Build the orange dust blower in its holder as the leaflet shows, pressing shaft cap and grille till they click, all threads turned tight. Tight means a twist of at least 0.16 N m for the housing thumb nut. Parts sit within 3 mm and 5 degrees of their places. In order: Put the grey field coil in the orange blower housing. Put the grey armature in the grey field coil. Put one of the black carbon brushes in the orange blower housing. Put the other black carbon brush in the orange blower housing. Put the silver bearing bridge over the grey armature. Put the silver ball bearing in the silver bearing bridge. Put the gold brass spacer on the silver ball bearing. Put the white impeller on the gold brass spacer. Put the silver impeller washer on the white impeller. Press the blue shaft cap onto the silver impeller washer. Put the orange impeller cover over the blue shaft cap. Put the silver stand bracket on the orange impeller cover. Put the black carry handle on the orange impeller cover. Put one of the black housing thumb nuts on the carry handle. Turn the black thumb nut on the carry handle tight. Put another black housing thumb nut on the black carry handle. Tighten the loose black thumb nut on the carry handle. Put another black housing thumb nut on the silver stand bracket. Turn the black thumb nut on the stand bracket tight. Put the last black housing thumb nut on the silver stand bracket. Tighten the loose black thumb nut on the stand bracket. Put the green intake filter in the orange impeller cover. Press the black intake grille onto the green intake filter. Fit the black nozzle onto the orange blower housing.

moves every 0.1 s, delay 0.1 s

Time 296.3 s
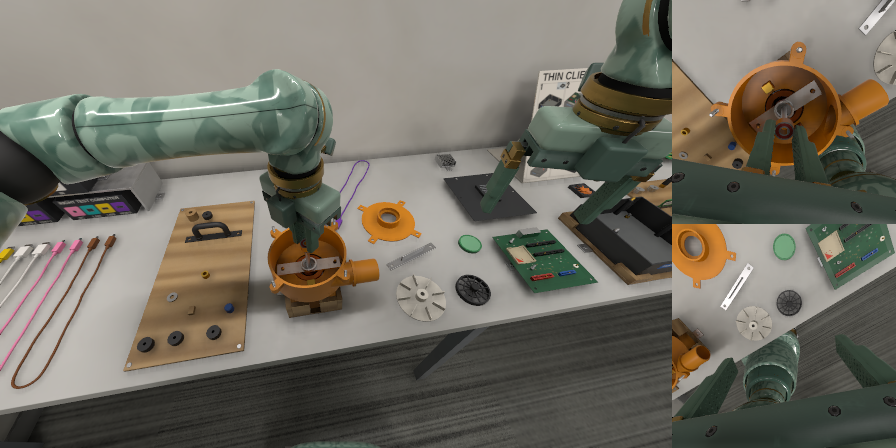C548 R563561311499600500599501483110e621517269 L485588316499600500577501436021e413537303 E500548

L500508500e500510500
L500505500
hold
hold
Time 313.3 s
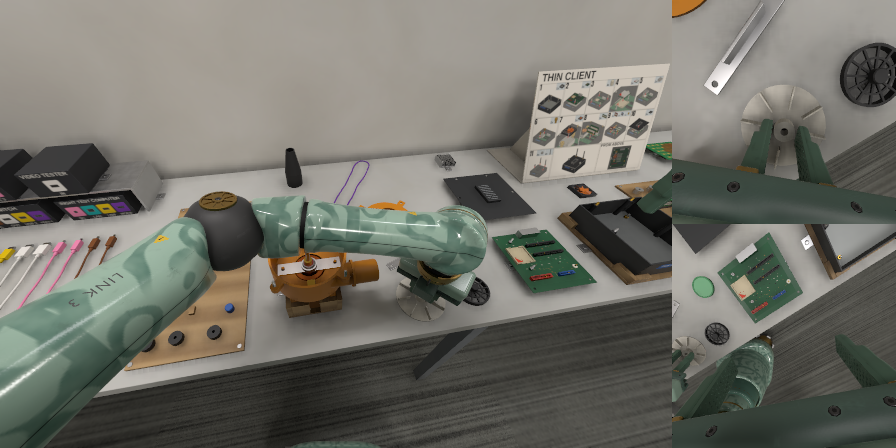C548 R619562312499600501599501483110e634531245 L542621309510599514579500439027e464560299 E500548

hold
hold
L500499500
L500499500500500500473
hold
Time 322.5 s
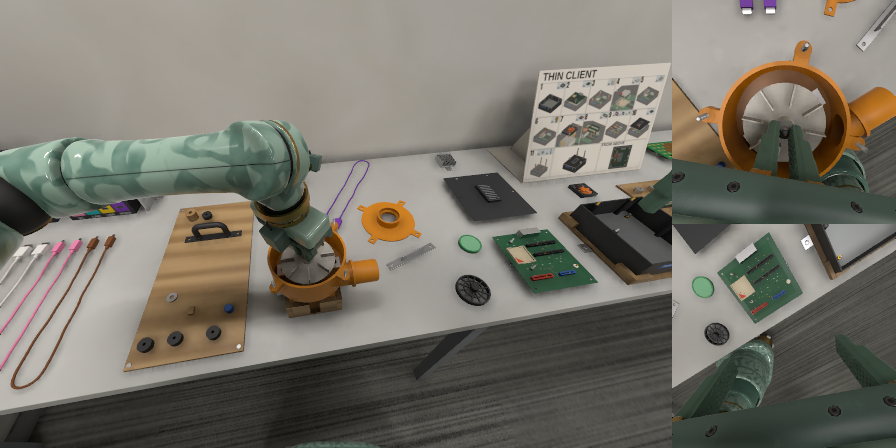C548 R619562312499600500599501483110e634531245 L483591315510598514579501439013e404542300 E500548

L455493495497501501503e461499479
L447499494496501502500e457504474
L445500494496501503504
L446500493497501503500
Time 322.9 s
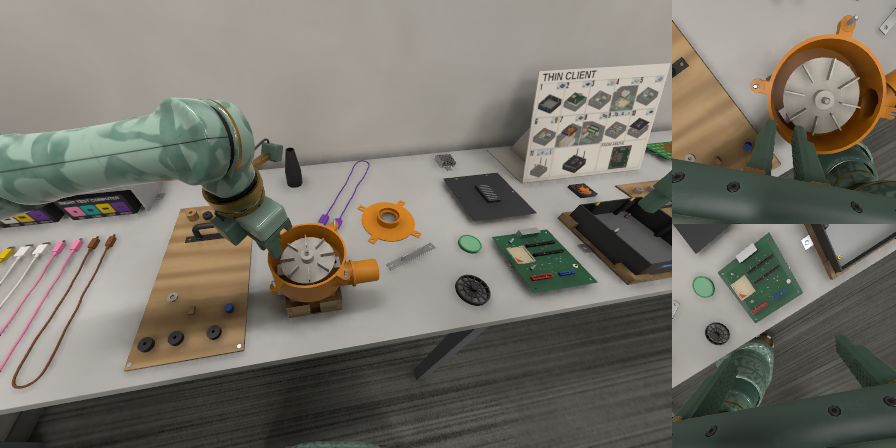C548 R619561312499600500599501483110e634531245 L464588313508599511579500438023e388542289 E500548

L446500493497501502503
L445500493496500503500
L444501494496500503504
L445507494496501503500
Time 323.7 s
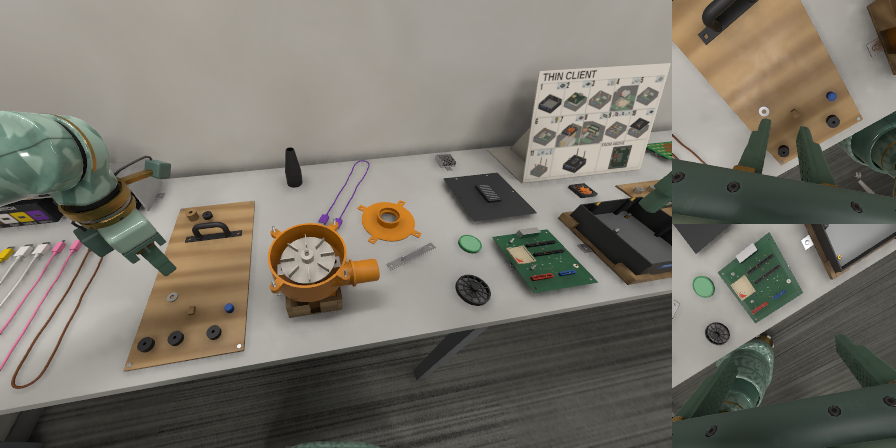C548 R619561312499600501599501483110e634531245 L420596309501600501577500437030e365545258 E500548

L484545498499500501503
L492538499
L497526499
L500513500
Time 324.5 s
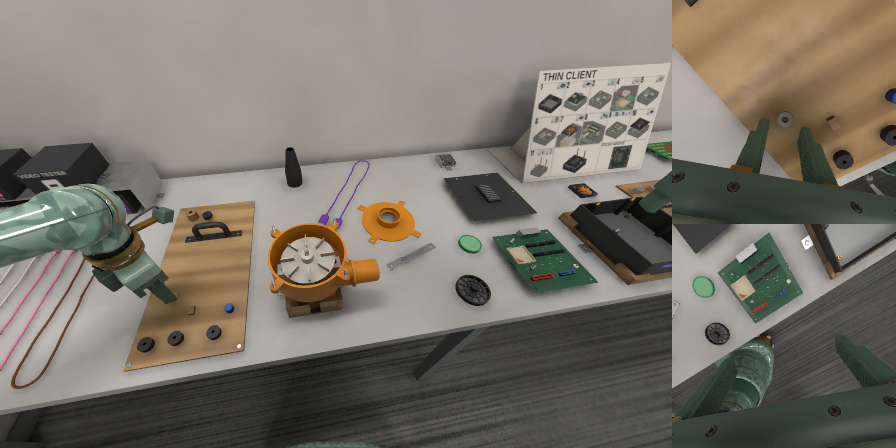C548 R619561312499600501599501483110e634531245 L414616308500600500577500437033e364550256 E500548

L501504500
L501508501
L501510501
L501509501
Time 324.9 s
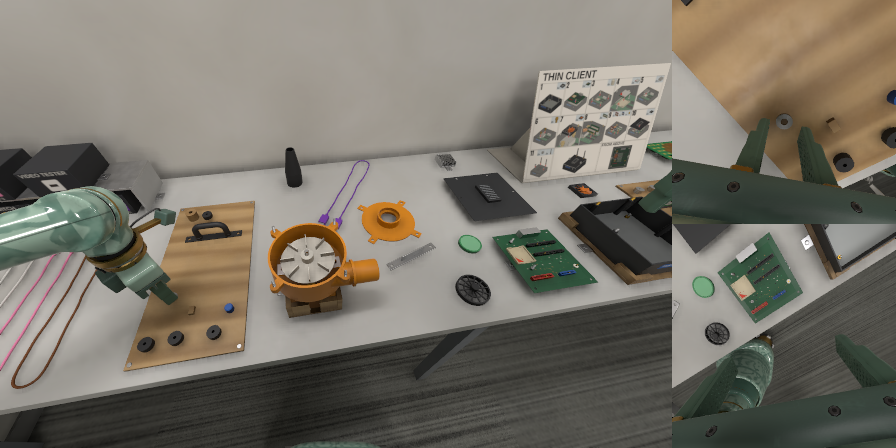C548 R619561312499600501599501483110e634531245 L414618308500600500577500437033e365551256 E500548

L500508500
L500508499
L500505499
hold
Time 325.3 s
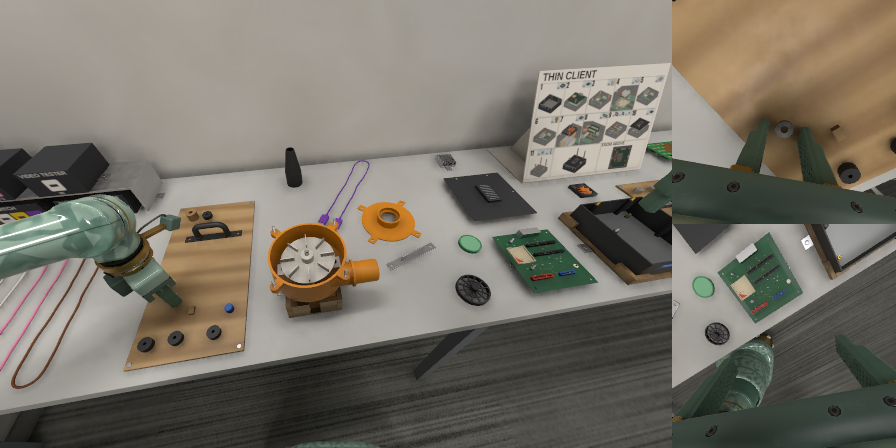C548 R619561312499600501599501483110e634531245 L414622308500600500577500437033e365552257 E500548

hold
L500500500500500501477
hold
hold
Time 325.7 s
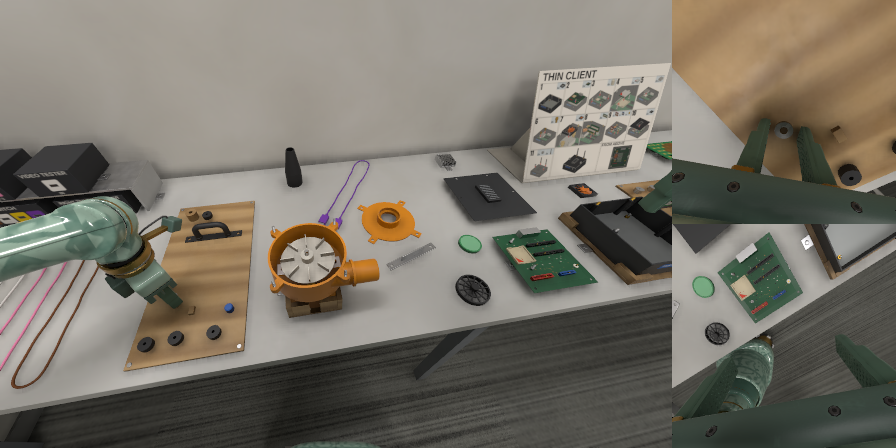C548 R619561312499600501599501483110e634531245 L414622308500600500577500437019e365552257 E500548

hold
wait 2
L500487500
L502474500
L510463501500500499500
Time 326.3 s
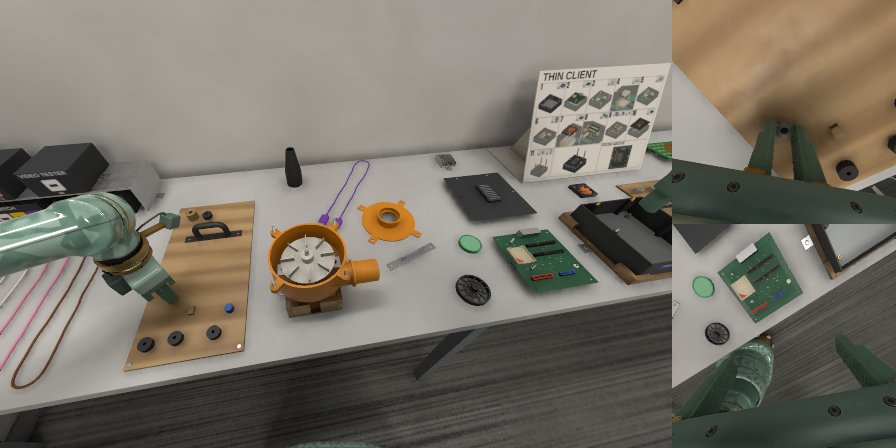C548 R619561312499600500599501483110e634531245 L415616309499600500577501437019e365551257 E500548

L519457502
L532460503
L541470504
L547477505
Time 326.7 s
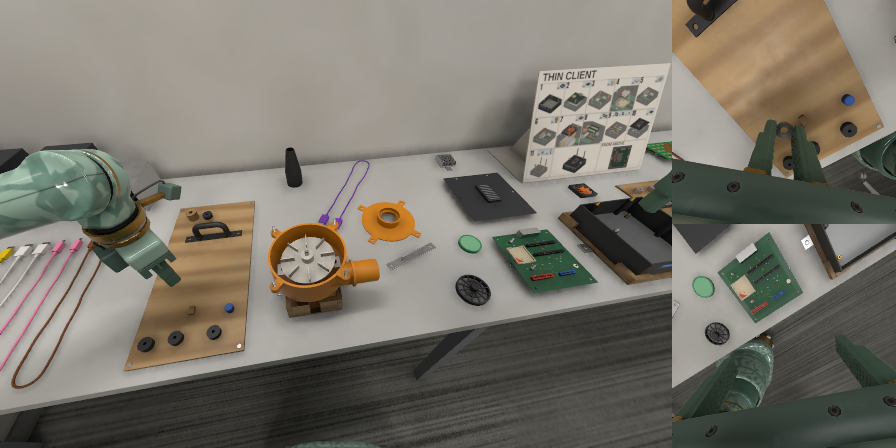C548 R619561312499600501599501483110e634531245 L427600310500600501577501437019e369547266 E500548

L551481505
L551482505
L550483504
L550483505
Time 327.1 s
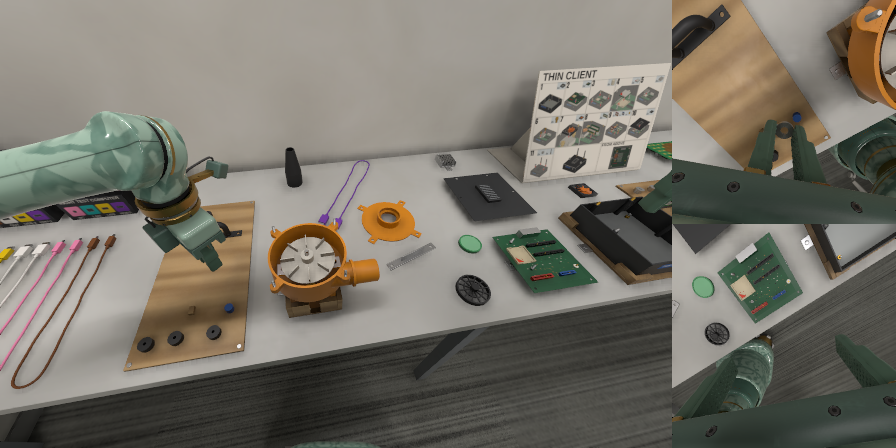C548 R619561312499600500599501483110e634531245 L448592312499600500577501437019e382543284 E500548

L550483505
L551483505
L551483504
L549484504
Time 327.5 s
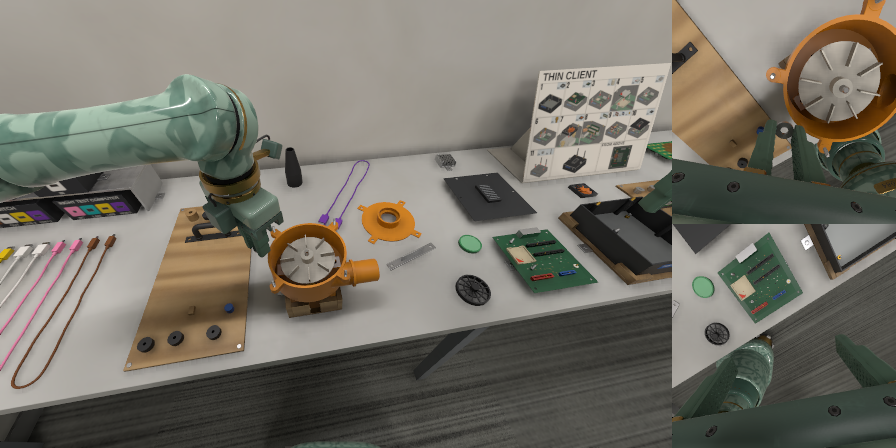C548 R619561312499600500599501483110e634531245 L470585314499600500577501437019e400536297 E500548

L546487504
L531499503
L516510502e516511506
L505510501
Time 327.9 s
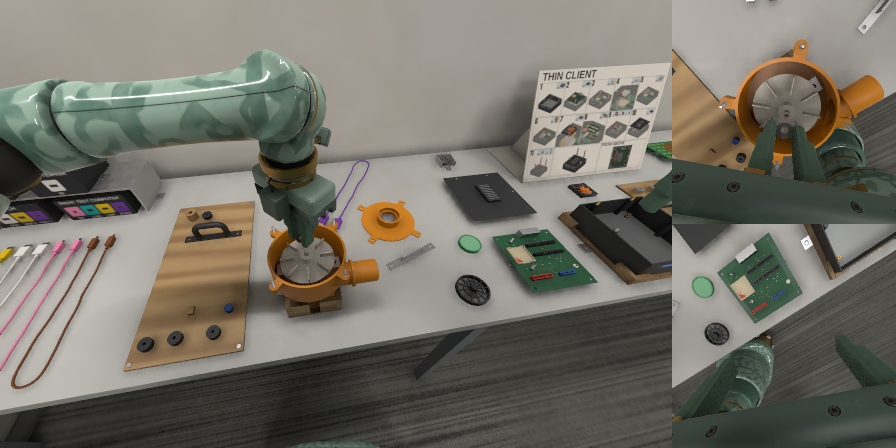C548 R619562312499600501599501483110e634531245 L484584316499600500577501436019e413534303 E500548

L501504500
L500500499500500500500
hold
hold
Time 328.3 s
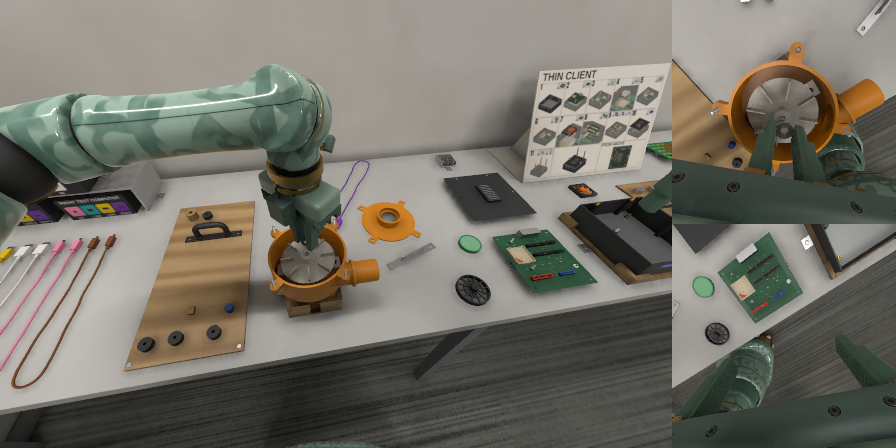C548 R619562312499600501599501483110e634531245 L485585316500600500577500437019e413536303 E500548

L499502500
L498504499
L498505499
L499505499
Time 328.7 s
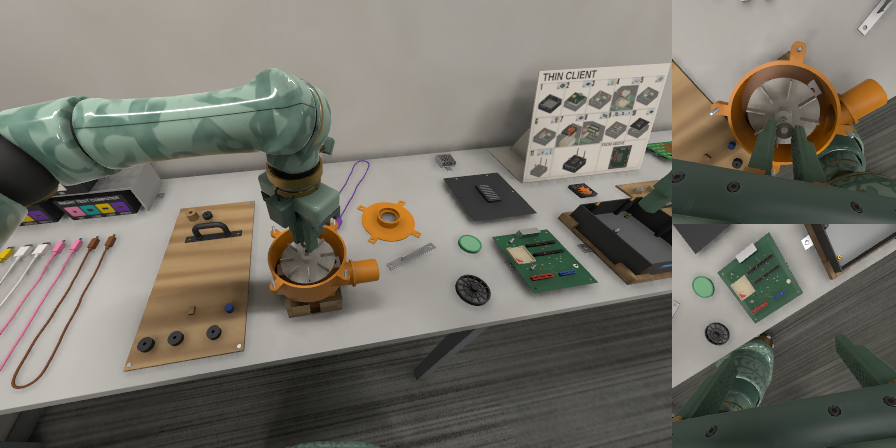C548 R619562312499600500599501483110e634531245 L484587316500600500577500437019e413537303 E500548

L499505499
L500505499
L500505499
L500505499
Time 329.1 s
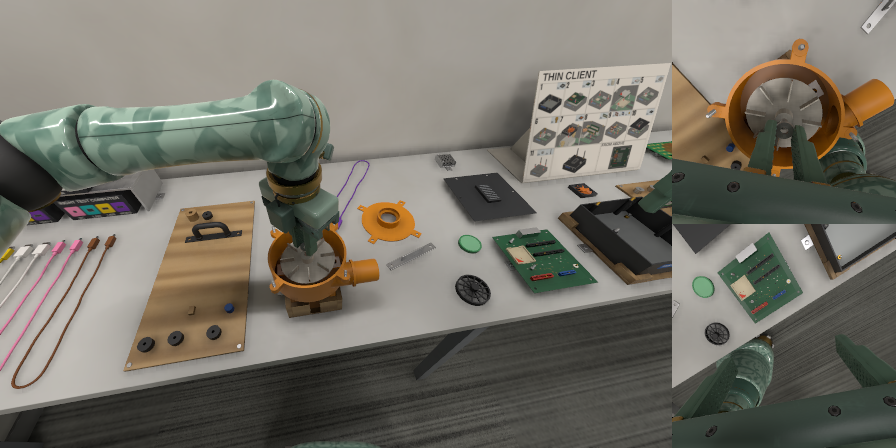C548 R619561312499600501599501483110e634531245 L484589315500600500577500437019e413538303 E500548

L499505500
L499504500
L500504500
L500505499
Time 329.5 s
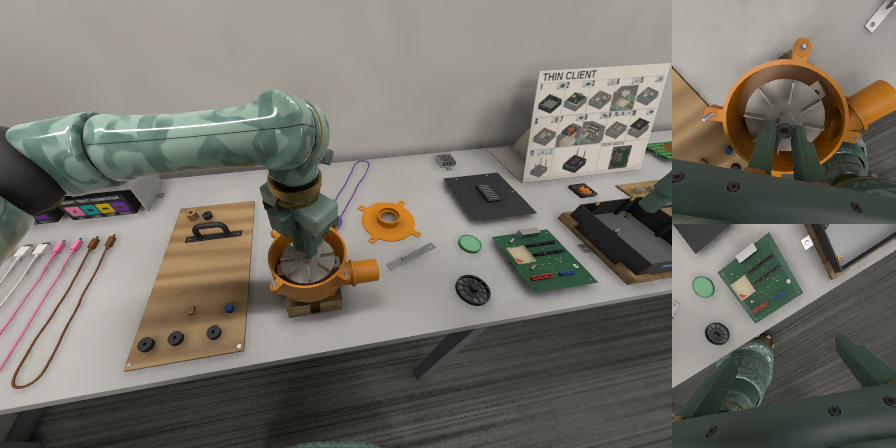C548 R619561312499600501599501483110e634531245 L484591316500600500577500436019e413540303 E500548

L500505499
L500504499
L500504500
L500503500
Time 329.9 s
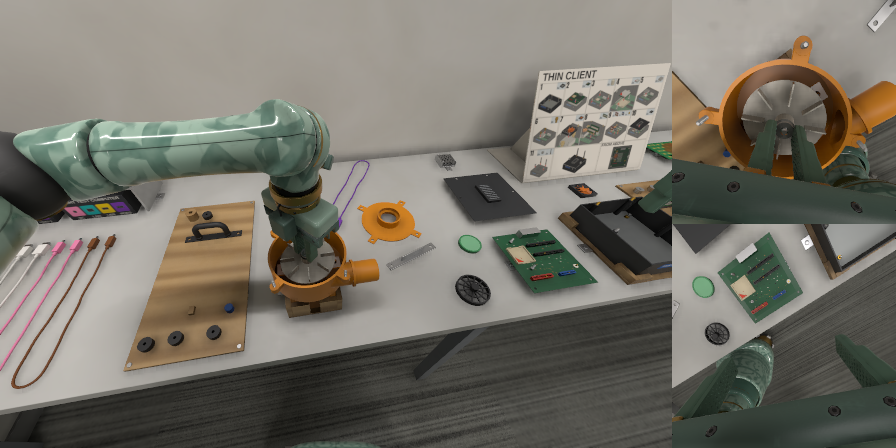C548 R619561312499600501599501483110e634531245 L484594316500600500577500437019e413541303 E500548

hold
L500501499
hold
L500500500
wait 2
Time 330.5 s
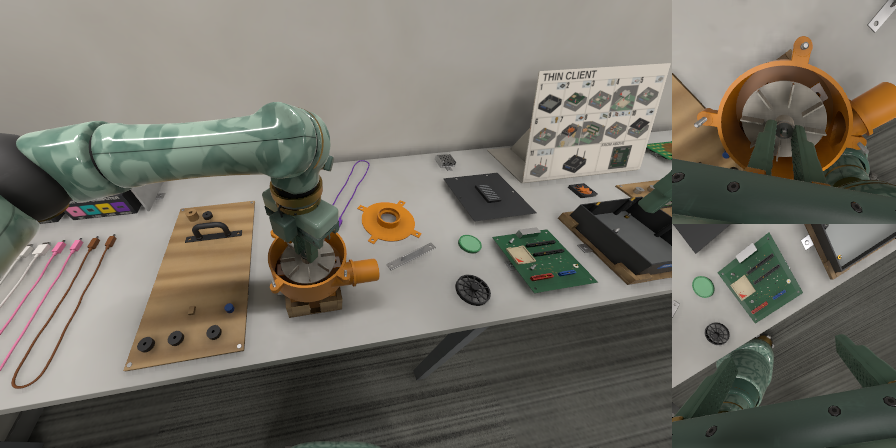C548 R619562312499600500599501483110e634531245 L484594316500600500577500437019e413542303 E500548

hold
hold
L500500499500500500510
hold
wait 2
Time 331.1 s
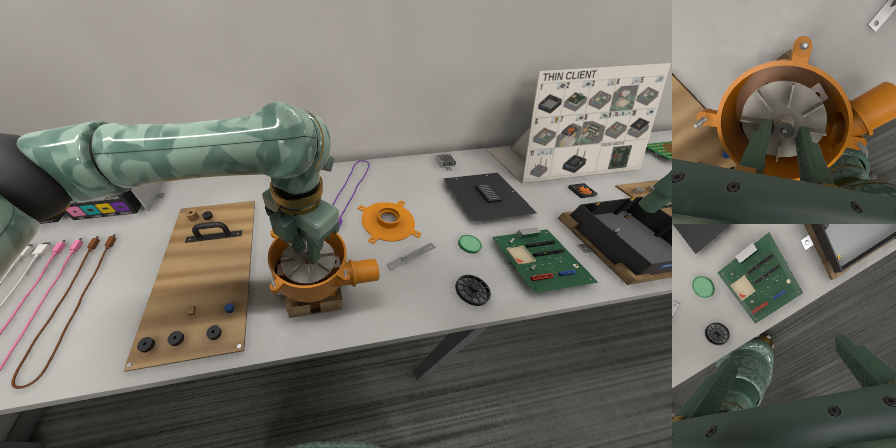C548 R619561312499600501599501483110e634531245 L484594315500600500577500437029e413542303 E500548

L498494499
L496485498
L486481495500501500500
L470486489500502500500
L457492485500503500500
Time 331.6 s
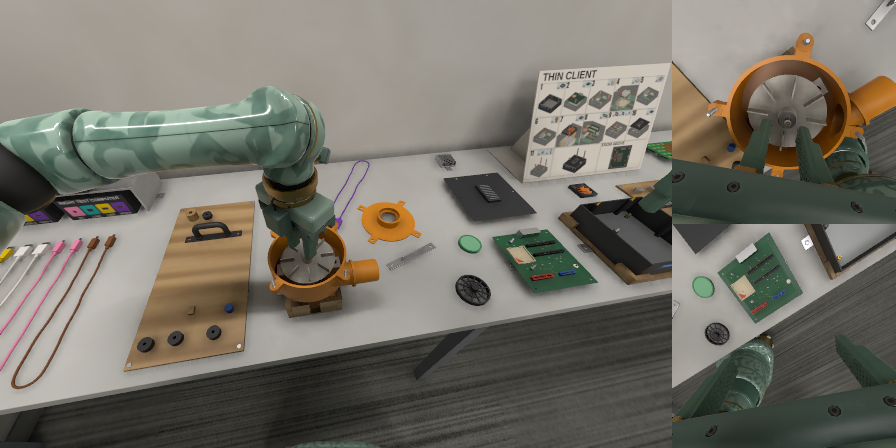C548 R619562312499600501599501483110e634531245 L480588314500600500577500436029e406537301 E500548

L451496483500503500500
L452500483499503500500e456506473
L452505483499504500500
L456516485499504501500
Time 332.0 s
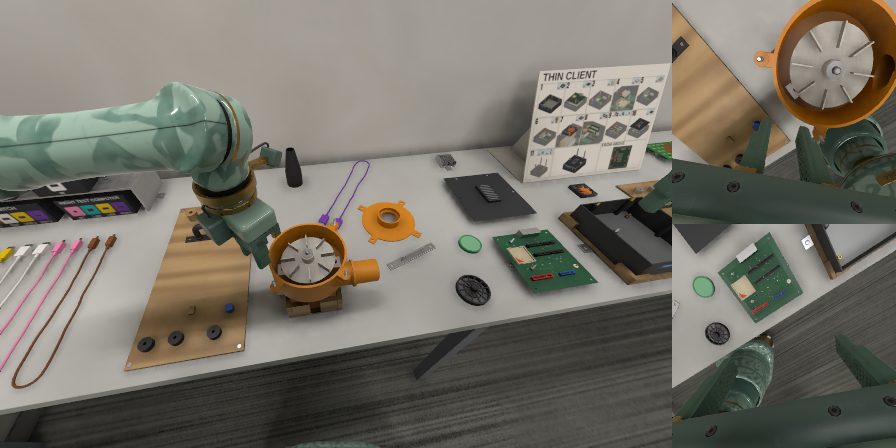C548 R619562312499600500599501483110e634531245 L460587307500600500573500432029e387539289 E500548

L463529487
L473540491500501501500
L485545494
L493541497
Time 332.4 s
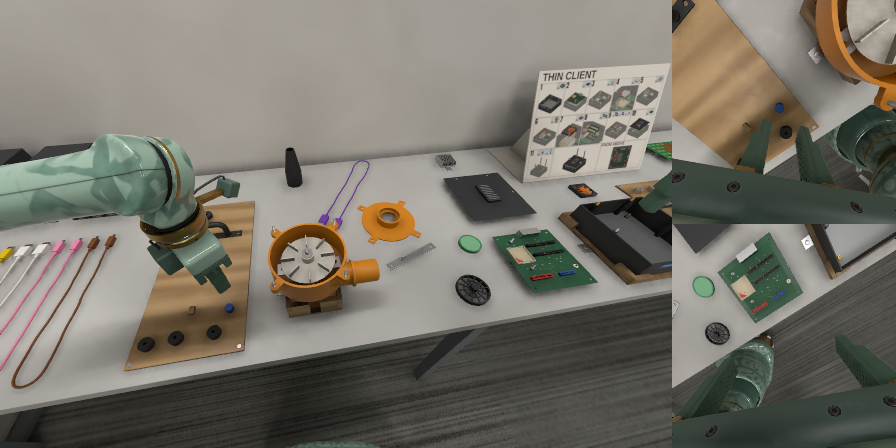C548 R619561312499600501599501483110e634531245 L446601303500600500571500430029e377549279 E500548

L498532499
L499519499
L500508499
L500501500
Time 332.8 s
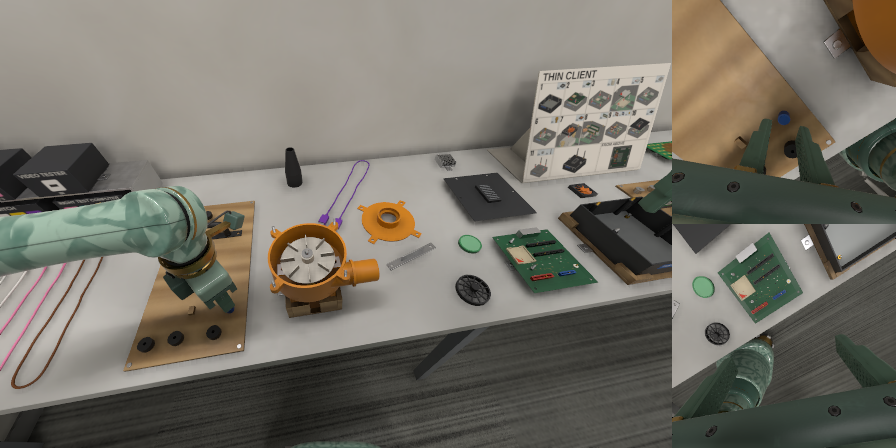C548 R619561312499600501599501483110e634531245 L445613302500600500571500430029e377554277 E500548

hold
hold
L500508500
L500515500
L499517499
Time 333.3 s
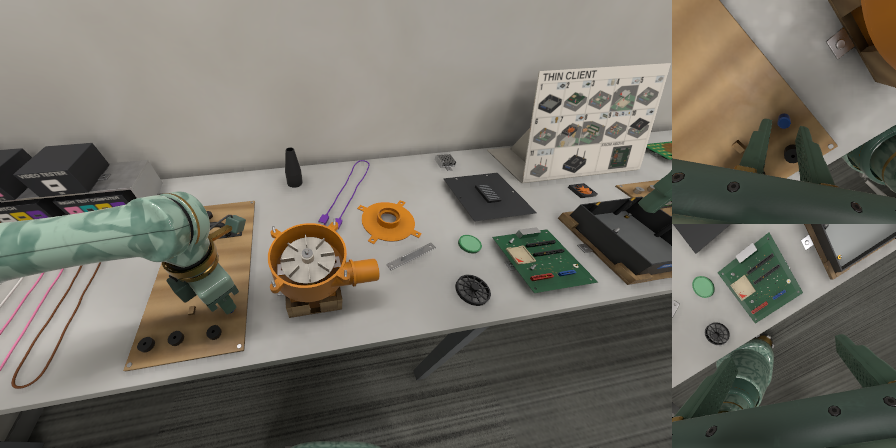C548 R619561312499600501599501483110e634531245 L445616302500600500571500430029e377556277 E500548

L499515499
L500509499
hold
hold
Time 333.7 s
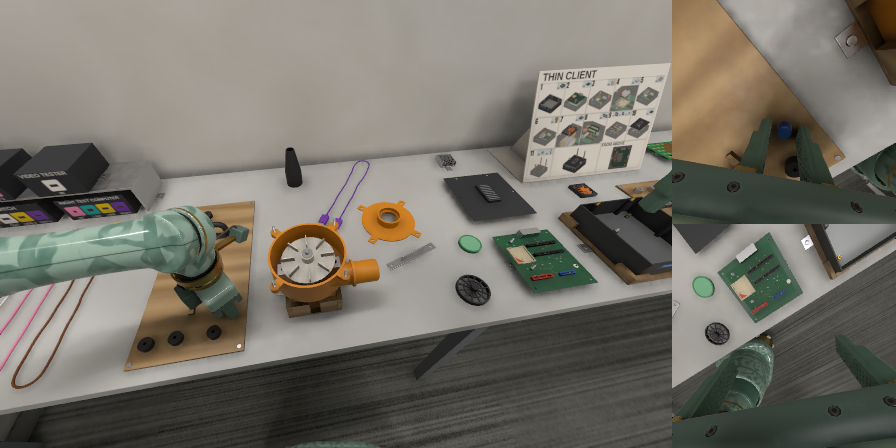C548 R619561312499600501599501483110e634531245 L445620302500600500571500430029e378559276 E500548

L500499500500500500471
hold
hold
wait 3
L500488500
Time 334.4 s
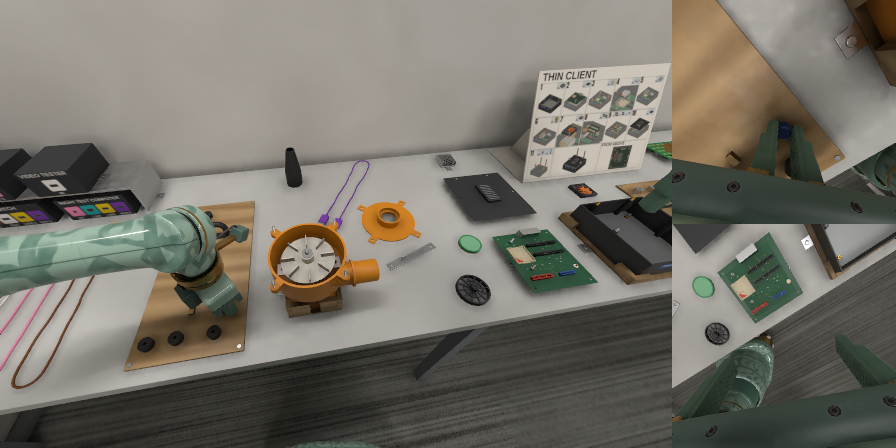C548 R619561312499600501599501483110e634531245 L445620302500600500571500430015e378559276 E500548

L501474500
L506461501
L511453503
L519453506
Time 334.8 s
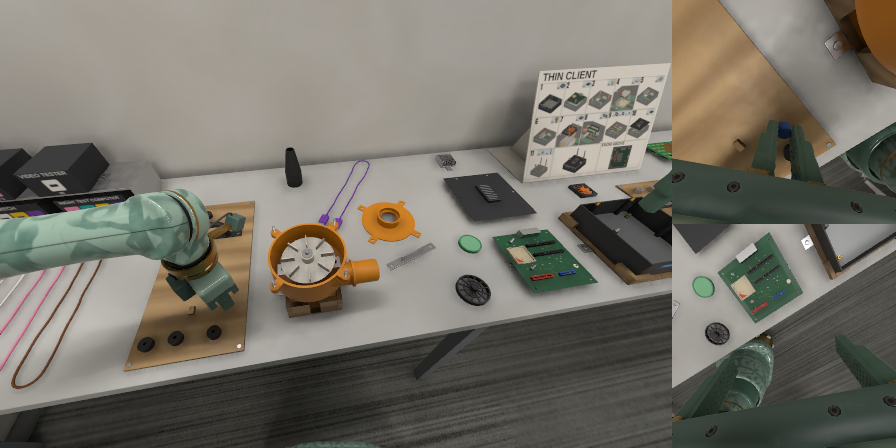C548 R619561312499600501599501483110e634531245 L447608303500600500571500430015e379550280 E500548

L527456509499499500500
L535463512499497500500e529477529
L541469514500496499500e536480529
L544475515501497499500e541483528
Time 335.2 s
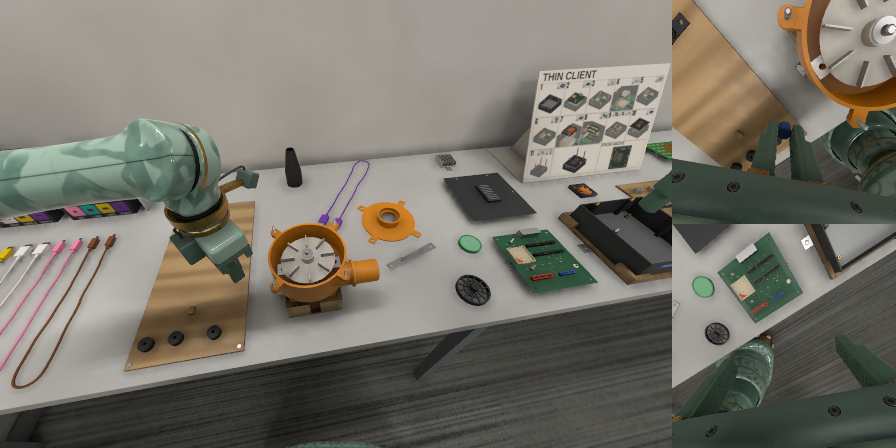C548 R619562312499600500599501483110e634531245 L459590307499600499573500432015e391539292 E500548

L545479515501497500500
L545482515500497500500
L542486514500497499500
L530498509
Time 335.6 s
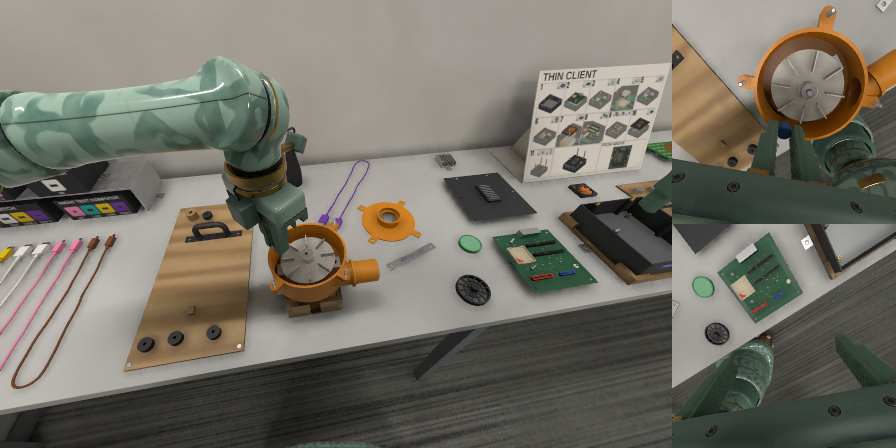C548 R619561312499600500599501483110e634531245 L478582314499600499576500435015e410532301 E500548

L515510505
L505510502
hold
hold
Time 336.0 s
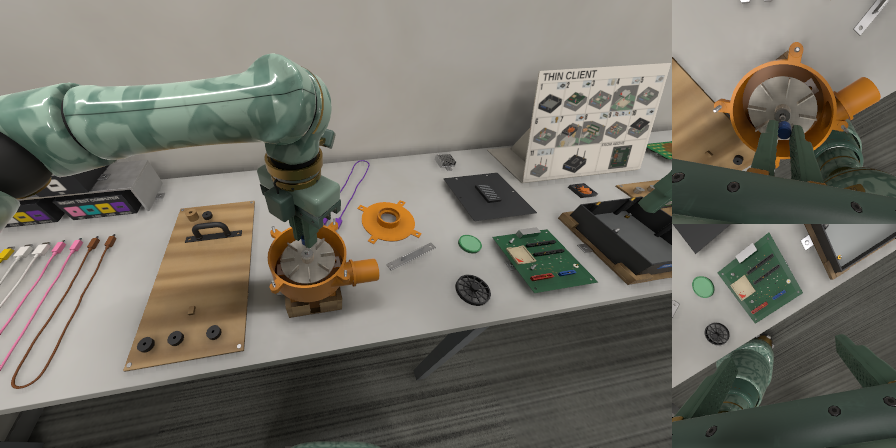C548 R619561312499600500599501483110e634531245 L485584316500600499577500436015e414534303 E500548

hold
hold
L499501500
L499503500
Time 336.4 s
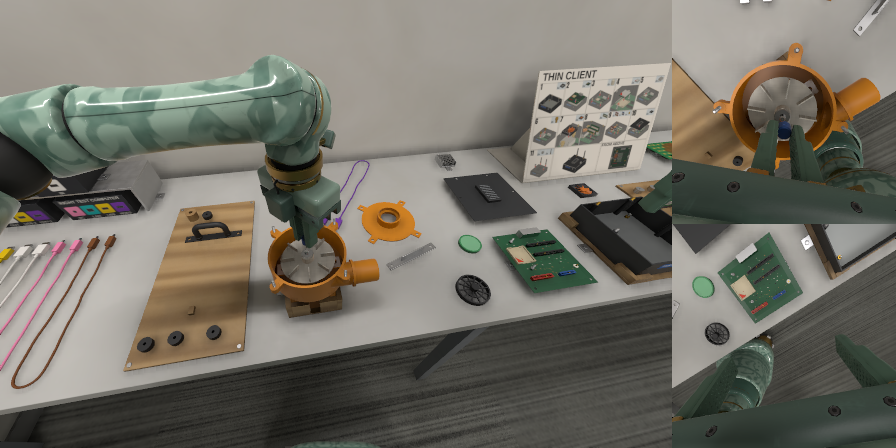C548 R619561312499600501599501483110e634531245 L485584316500600499577500436015e413534303 E500548

L499505499
L498506499
L499506499
L500505499
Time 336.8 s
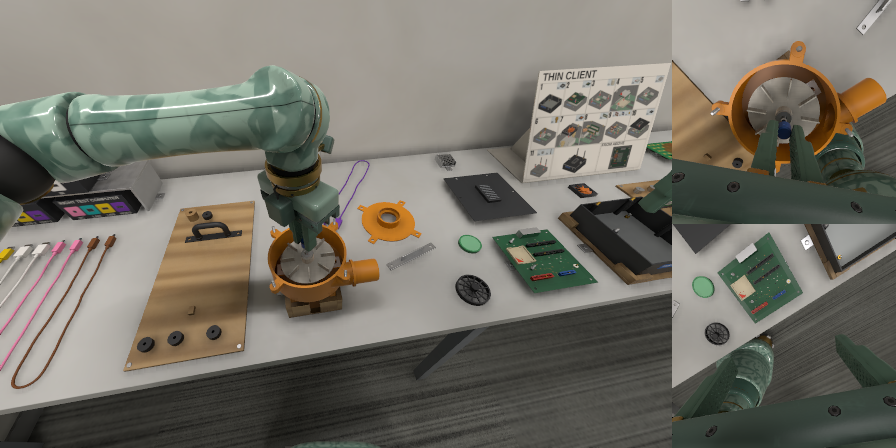C548 R619561312499600501599501483110e634531245 L484587316500600499577500436015e413536303 E500548

L500505500
L500505500
L499505500
L499505499
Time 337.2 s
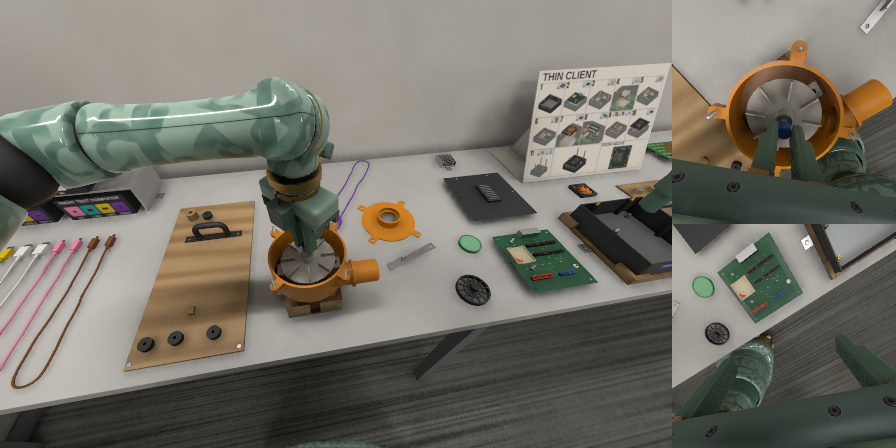C548 R619561312499600501599501483110e634531245 L484589316500600499577500436015e413537303 E500548

L500506499
L500505500
L500503500
hold
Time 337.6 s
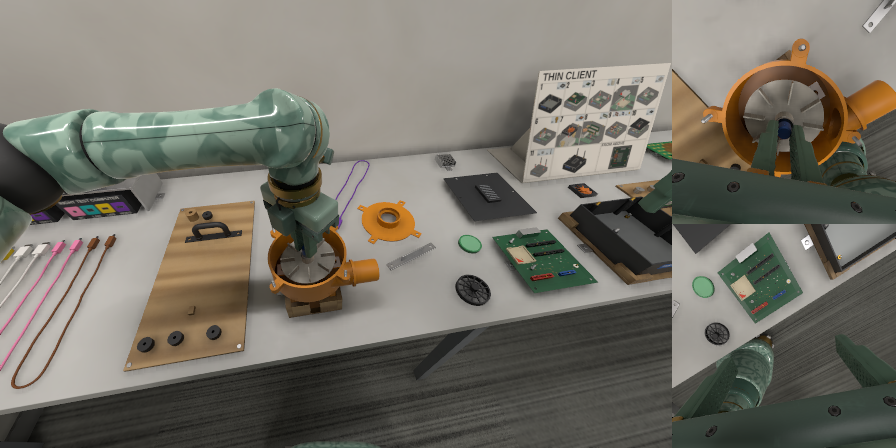C548 R619561312499600501599501483110e634531245 L484591316500600499577499436015e413539303 E500548

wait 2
L500503499
L500507499e501508500
L500510499e501511500
L500512499
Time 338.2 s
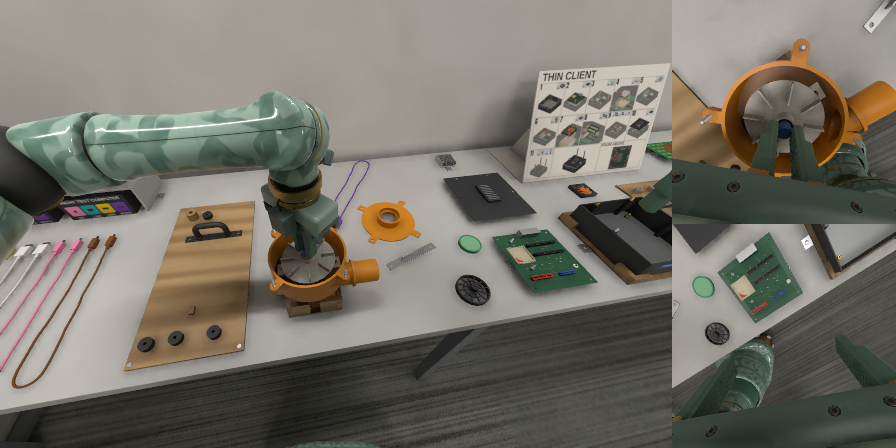C548 R619562312499600501599501483110e634531246 L484592316500600500577500436015e413540303 E500548

L500513499
hold
hold
hold
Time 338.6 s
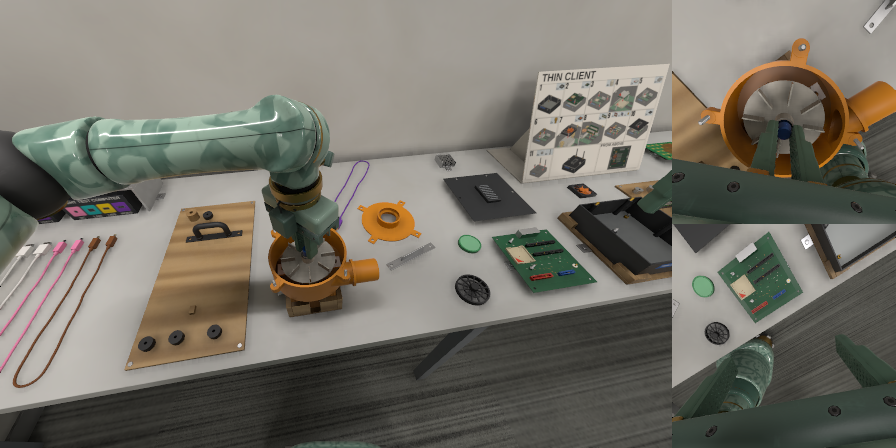C548 R619562312499600501599501483110e634531246 L485592316501600500577500436015e413541304 E500548

R491505506500499500500 L500505500
R480511513500498500495 L500501500500500500510
R470517519500497500500 L500500500
R464520521500496500497 L499497499
R460522522500495500500 L497487499
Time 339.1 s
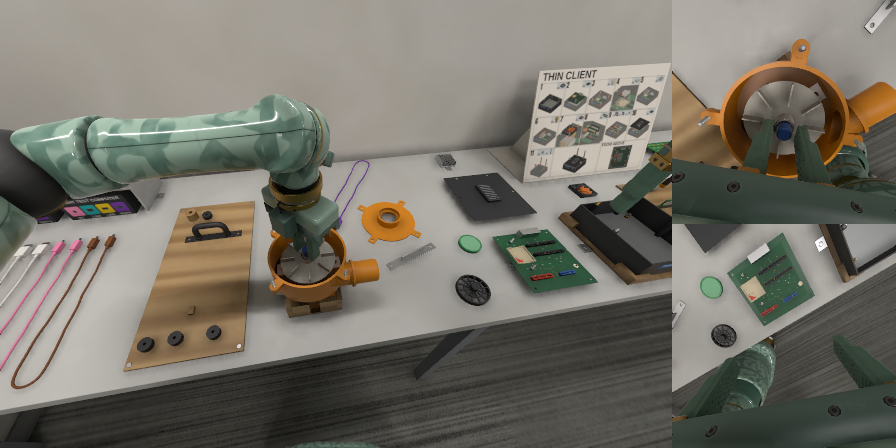C548 R610567318499600500599501486102e632530253 L485592316500600500577500436025e413540303 E500548

R459523524500495500496 L493478499
R459524525500495500500 L479477499
R459523524501495500497 L464480499
R459522524501495500500 L454487499e462498482
